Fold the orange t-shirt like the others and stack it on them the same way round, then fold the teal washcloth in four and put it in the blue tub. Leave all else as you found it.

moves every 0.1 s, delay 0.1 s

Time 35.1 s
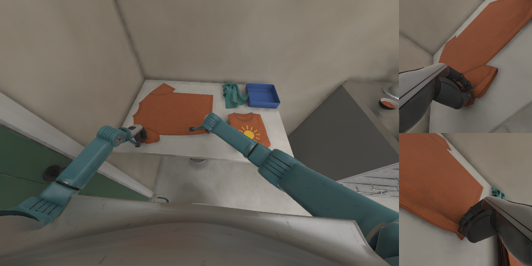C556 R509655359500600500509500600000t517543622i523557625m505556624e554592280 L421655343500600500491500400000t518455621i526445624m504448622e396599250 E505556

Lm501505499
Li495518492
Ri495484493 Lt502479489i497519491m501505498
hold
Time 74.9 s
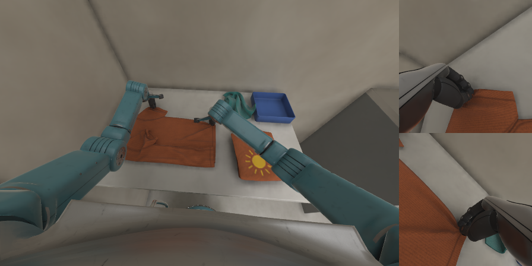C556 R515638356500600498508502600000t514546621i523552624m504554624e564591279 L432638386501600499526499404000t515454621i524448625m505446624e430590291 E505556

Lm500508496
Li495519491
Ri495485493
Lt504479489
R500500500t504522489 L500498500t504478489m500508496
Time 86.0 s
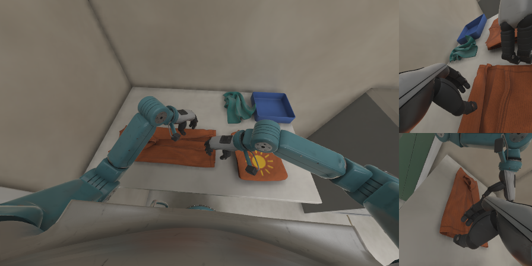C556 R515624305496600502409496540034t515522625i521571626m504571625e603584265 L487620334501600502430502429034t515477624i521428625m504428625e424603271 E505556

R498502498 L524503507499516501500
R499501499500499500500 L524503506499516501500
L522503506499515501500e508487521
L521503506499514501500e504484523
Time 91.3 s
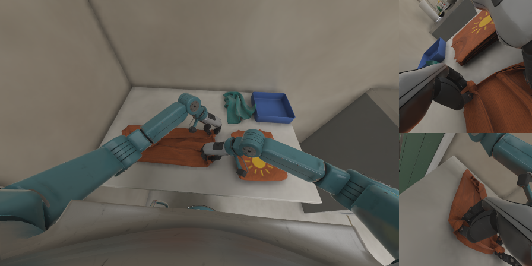C556 R509638308491600504406490534000t517544621i522557624m504555623e598590264 L512638341495600499402494482000t518456621i522442624m505443623e440591290 E505556

Rt502520491i498482493 Lt501480491
Rt503521490i499482492m500494498 Lm500507497
Rt502522489i498481491m500493497 Li497518492
Lm500508497
Lt501480490i498519492
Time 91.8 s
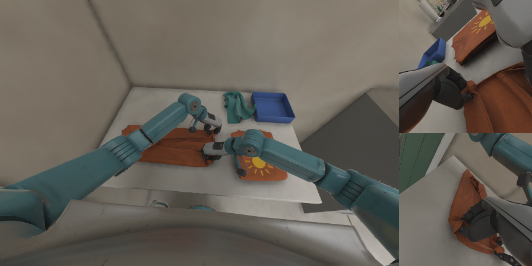C556 R509638308491600504406490534000t516544622i521557625m505555624e598590264 L512638341494600499402494482000t517456621i521441625m504443624e440591290 E505556

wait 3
Lt502479490
hold
hold
R501496500 L500495500i500520492
R502490500 L501489500
R503485500 L503485500m501508497
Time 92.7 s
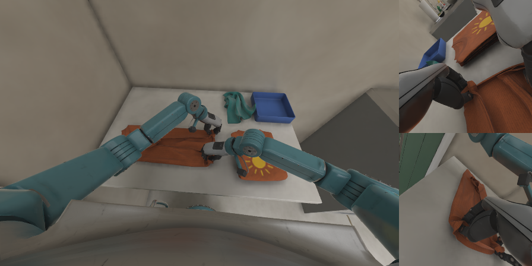C556 R509636307491600503406490533000t515544622i520557625m505554623e599589264 L512635340494600499402494482000t519456622i525442625m504443624e439590290 E505556

R504484500i500480491 L504483500t500478489i495519492m501509496
R505482500499500499500 L505482500500500499500
R507481499 L507482500
R509480499 L510480499500500498500t501477489i496520491
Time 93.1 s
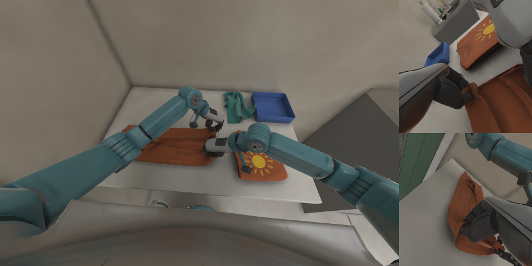C556 R511629307492600503406491534000t514544621i516557625m504554623e600587265 L514629340495600499402495482000t517456622i523442625m505444624e440589292 E505556

R512480499500500499500 L513479498
R515480499 L515480498500500498500
R518480499499500498500 L517480499500500498500
R519481499 L519481499501500498500
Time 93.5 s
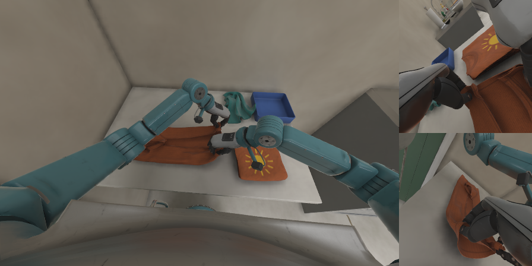C556 R516621307493600503406493534000t514544621i517557625m504554623e605582265 L520621340498600499402498482000t515456622i516442625m505444624e443587294 E505556

R520482498499500498500 L520482499501500498500
R520483499 L520483498
R520485499499499498500 L520485498e512487508
R520487499 L521486498e510484510
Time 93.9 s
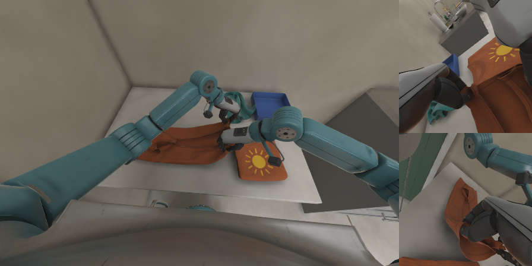C556 R525613306496600502406495534000t514544621i517557625m504554623e611576264 L528613339500600500402500482000t515456622i516442625m505444624e448583296 E505556

R520487498499500498500 L521487499e510482510
R520489498 L520489498e510482509
R519490499 L519490498e509482508
R517492499499500499500 L518492499e509483507
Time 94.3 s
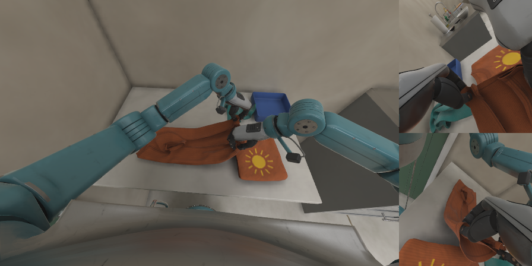C556 R535607305498600501406498533000t514544621i517557625m504554623e618569260 L538607338500600500402500482000t515456622i516442625m505444624e454574301 E505556

R516493499499500498500 L517493499500500499500e510484507
R515494499 L514494499e509487505
R512495499500500499500 L512495499e509490502
R508497499 L508497499e506494501
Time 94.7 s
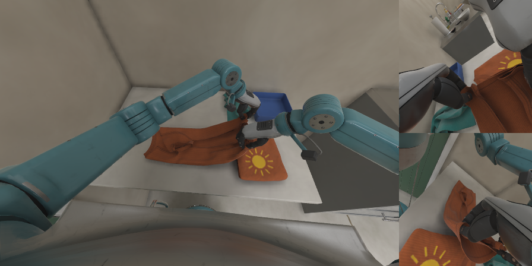C556 R540605305500600500406500533000t514544621i517557625m504554623e621566257 L544605338500600500402500482000t515456622i516442625m505444624e457569303 E505556

hold
hold
hold
hold
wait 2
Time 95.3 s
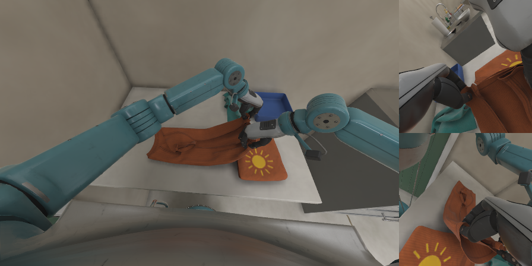C556 R542605305500600500406500533000t514544621i517557625m504554623e622565256 L545604338500600500402500482000t515456622i516442625m505444624e459568303 E505556

hold
R505499500 L505499499
R509498500 L510498499e508492501
R512498499 L512497499e510489502
R512498499 L512497499e510489502
R512497499 L512497499e511490501
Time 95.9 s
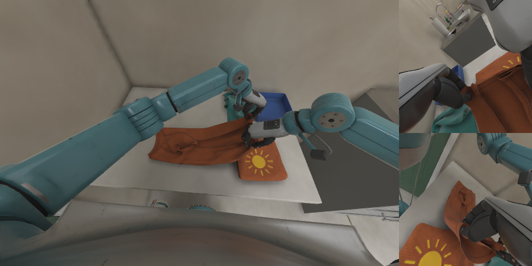C556 R545604305500600500406500533000t514544621i517557625m504554623e623563254 L548604338500600500402500482000t515456622i516442625m505444624e461565303 E505556

R510497499 L510497500e509491500
R502495500 L502495500e500493503
R494494501 L493494500e491495506
R488492501 L487492502e485494508
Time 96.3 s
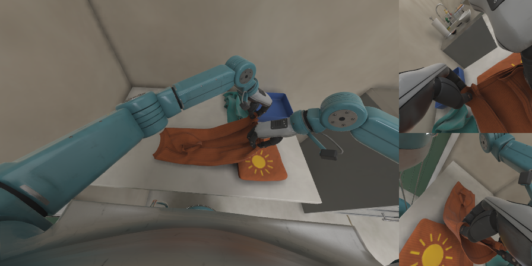C556 R548602304500600500406500533000t514544621i517557625m504554623e625561253 L551602337500600500402500482000t515456622i516442625m505444624e462561304 E505556

R486492501 L486492502e483491508
R485492501 L486492501e482489509
R484492501 L484492501e482489509
R482492501 L482493501e481493507
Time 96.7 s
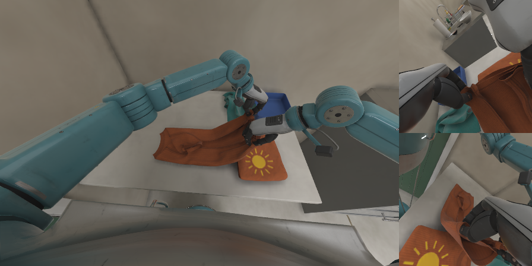C556 R543599305500600500406500533000t514544621i517557625m504554623e623563257 L546599338500600500402501482000t515456622i516442625m505444624e457558307 E505556

R481493501 L481494501
R480496501 L480495502
R479497502500500499500 L479496502500500499500
R477497502 L477498502499500498500
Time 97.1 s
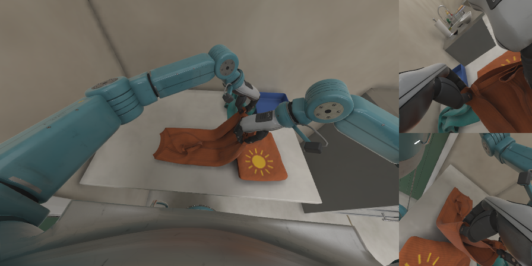C556 R534596305500600500406500533000t514544621i517557625m504554623e616566266 L537596339501600500402501482000t515456622i516442625m505444624e446557309 E505556

R476497502500500499500e483503521 L475498502499500498500
R475498502e481502522 L474498502500500498500
R474498502500500499500 L474498502500500498500
R472499502 L473499502499500498500
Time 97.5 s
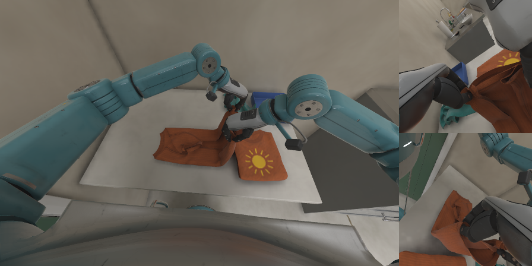C556 R523595306502600500406502533000t514544621i517557625m504554623e608567275 L527595339504600500402504481000t515456622i516442625m505444624e434559309 E505556

R472499502500500499500 L471499502499500498500
R471498502500500499500 L471499502500500498500
R471499502500500498500 L471499502500500498500
R471500503 L471500503500500497500
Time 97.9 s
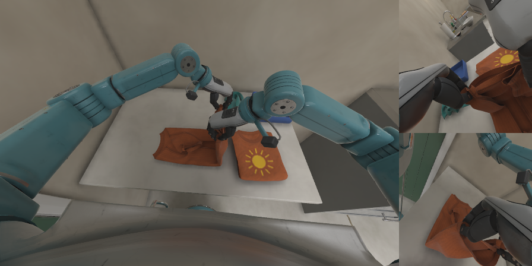C556 R513594307503600499406503533000t514544621i517557625m504554623e600568282 L516594340507600500402507481000t515456622i516442625m505444624e425560308 E505556

R471501502500500498500 L470501503499501497500
R470502502500500498500 L470503503499501496500
R470504502500500498500 L470504502499500496500
R470506502500500498500 L469507502500500496500
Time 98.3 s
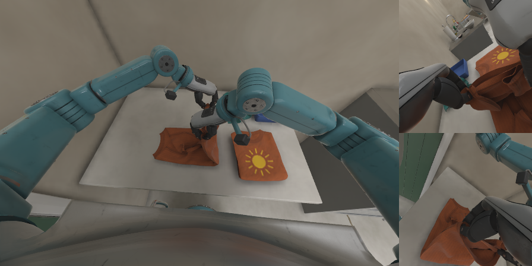C556 R499595308507600499406507533000t514544621i517557625m504554623e584569290 L502595341513599499402512482000t515456622i516442625m505444624e411563302 E505556

R470508502500500498500 L469508502500500496500
R470509503500500498500 L470509503499500495500
R471510503500500497500 L471510503499500495500
R473510502 L472511503500500496500
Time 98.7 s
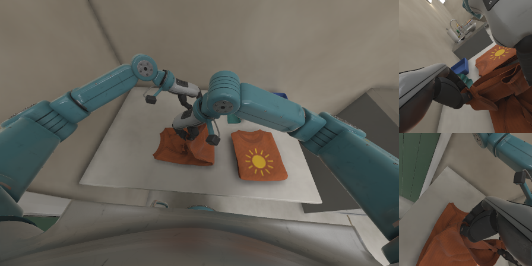C556 R488598309510600499406510533000t514544621i517557625m504554623e574569293 L491598342518598499403518482000t515456622i516442625m505444624e403566298 E505556

R474511501501500498500 L474512502500500496500
R476512501500500498500 L476513502499500496500
R477513502500500498500 L476514502499500495500
R478516502500500498500 L477516502499500495500
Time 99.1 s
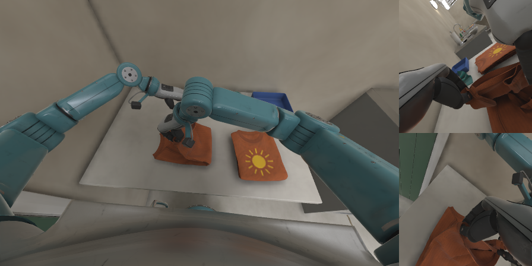C556 R475603310514599499407514533000t514544622i517557625m504554623e560570295 L479603343526597498405525482000t515456622i516442625m505444624e395570290 E505556

R478517501500500498500e479495502 L479517502500500496500
R480518501500500498500e481489504 L480518501500500496500
R482518502500500498500e482489503 L481519501500500496500
R484518501500500498500e483491502 L484519501499500496500
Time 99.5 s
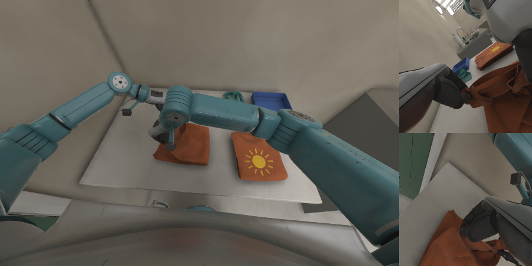C556 R467611311518598498407517533000t514544622i517557625m504554623e551567296 L470611344532595497407531482000t515456622i516442625m505444624e392573284 E505556

R486518501500500498500e483496500 L486518501499500496500
R488517502 L487518501500500497500
R489517501500500499500 L488517501500500498500
R490516500500500498500 L490516501500500498500
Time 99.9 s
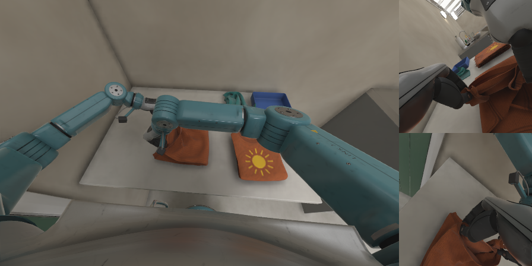C556 R462618311520598498408520533000t514544622i517557625m504554623e546566296 L465618344537593497408536482000t515456622i516442625m505444624e391576282 E505556

R491516500 L491516501500500498500
R492516501500500499500 L493516501500500498500
R493515501 L494516500500500498500
R494513501 L494514500500499498500
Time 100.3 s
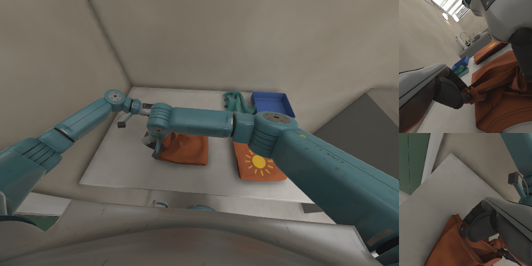C556 R458625311523597498408522533000t514544622i517557625m504554623e540569293 L461625345540592497410538482000t515456622i516442625m505444624e393579281 E505556

R495511500501500499500e492507493 L495512500500499498500
R497507500e494506495 L497507500500500499500
R499503499500500500500
hold
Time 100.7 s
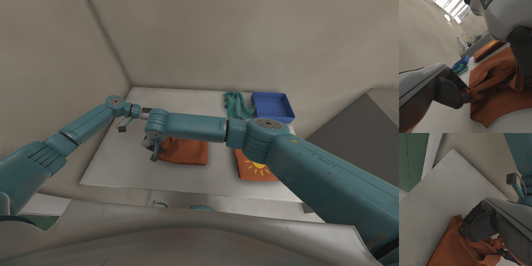C556 R456630312524597499409523533000t514544622i517557625m504554623e537572291 L459630345542591497411541481000t515456622i516442625m505444624e394581280 E505556

hold
hold
hold
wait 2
Le505507498
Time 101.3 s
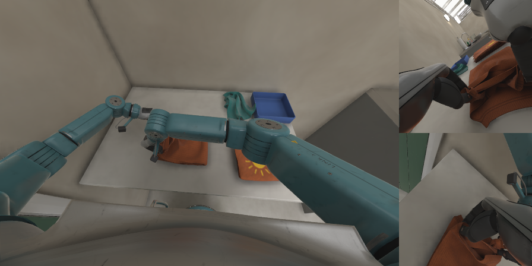C556 R456630312524597498409523533000t514544622i517557625m504554623e537571291 L459629345542591497411541481000t515456622i516442625m505444624e394581280 E505556

Le510513495
Le512516495
Le513516495
Le513514496
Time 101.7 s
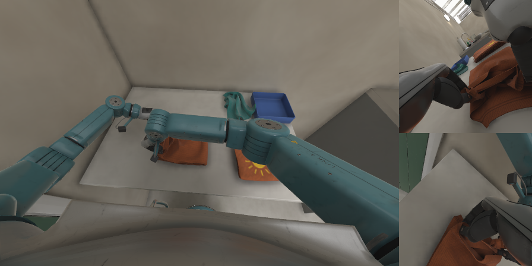C556 R456630312524597498409523533000t514544622i517557625m504554623e537571291 L459629345542591497411541481000t515456622i516442625m505444624e397586278 E505556

hold
hold
hold
L500500501
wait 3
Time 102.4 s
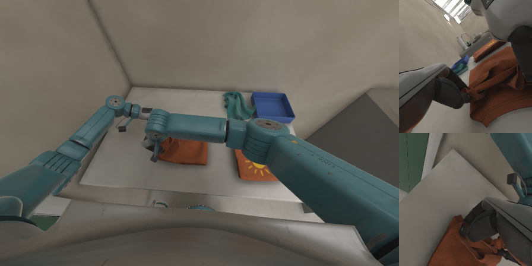C556 R456630312524597498409523533000t514544622i517557625m504554623e537572291 L459630345542591497411541481000t515456622i516442625m505444624e400589277 E505556

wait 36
R498501501 L498501500
R497502501 L497503500500500501500
R496503500 L497504500500500502500
R497504500500500501500 L497503500500500502500
R497504500 L496503501500500502500
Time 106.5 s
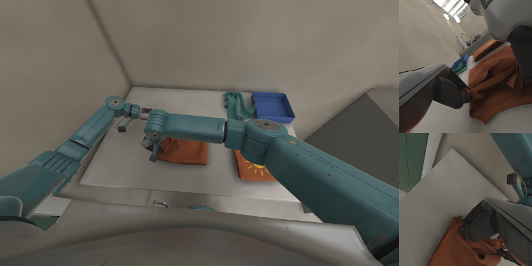C556 R455631312524597498409523533000t514544622i517557625m504554623e536572291 L458631345541591497410540481000t515456622i516442625m505444624e400589277 E505556

R497503501 L496503501500500502500
R496503500 L497503500500500502500
R496503500500500501500 L497503500t504478489
R497502500t503515494i503484494m500496499 L497501500500500501500t503485493i503517493m500506497
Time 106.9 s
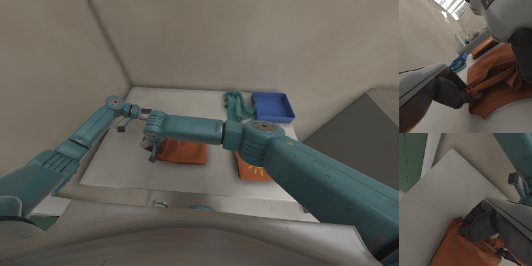C556 R453632312523597498408522533000t514544622i517557625m504554623e535572290 L456632345538592497409537481000t515456622i516442625m505444624e400589277 E505556

R497500500500500501500t502501500i503493498m500502501 L497500500t501499500i504508498m500500499
R497499500500500502500t501490502i503502500m500506501 L497499500500500501500t500510502i504499500m500496501
R497499500500500502500t500490502m500505501 L497499500500500501500t499511503i503498500
R498499501500500502500t500486502i501507500m500507501 L498499501t499513502i502494500m499494501
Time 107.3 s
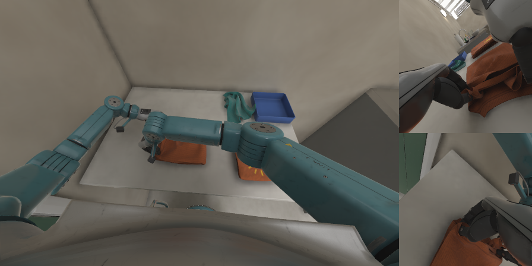C556 R452632312521598498408520533001t515541622i520557625m504557625e534573289 L455632345537593497409536481001t516459623i520443625m504442624e399588277 E505556

R497499500t500493501i501504500m500503500 L498499500500500501500t500506501i501496500m500497500
R497499500500500501500t500495500i500505500m500504500 L497499500t500505500i500496500m500496500
R497499500500500502500t500498500 L497499500501500501500t500501500m500498500
R498499501t500497500i500503500m500504500 L497499501t500503500i499496500m500496500
